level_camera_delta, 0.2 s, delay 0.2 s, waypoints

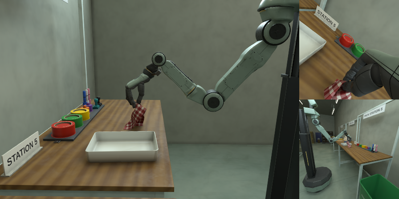R -73 269 1084, 0 100 1, -100 1 -5, 0, tips 19 47 149, 27 62 151, 5 58 150, -16 59 146. Base. Camera 1246, 0 22 98, 100 -1 0

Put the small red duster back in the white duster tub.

R450440350499500501501t503530487i499480491m501492496r500500500 B500500500
